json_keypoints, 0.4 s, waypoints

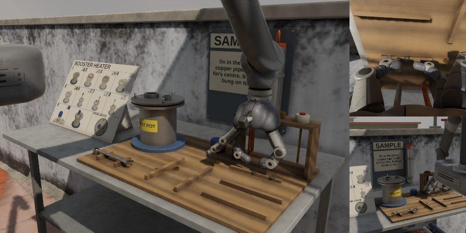R 668 -145 46, 0 0 -100, -12 99 0, 25, tips 0 -25 158, 30 123 159, 0 23 161, -30 125 157. Base. Camera -30 -565 385, 67 70 -26, 72 -69 0
{"arm": {"points": [667.4, -145.3, 165.6, 670.3, -167.9, 45.6, 665.0, -123.1, 45.6], "thumb": [0.0, -25.0, 158.1], "index": [30.3, 122.6, 159.0], "middle": [0.0, 23.4, 160.5], "ring": [-30.3, 124.7, 156.8]}, "base": [0.0, 0.0, 0.000]}

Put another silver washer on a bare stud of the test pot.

{"arm": {"points": [667.4, -145.6, 144.8, 670.3, -168.3, 24.8, 664.9, -123.3, 24.7], "thumb": [0.0, -24.9, 158.1], "index": [30.3, 124.4, 157.2], "middle": [0.0, 23.5, 160.4], "ring": [-30.3, 124.2, 157.4]}, "base": [0.1, 0.0, 0.000]}
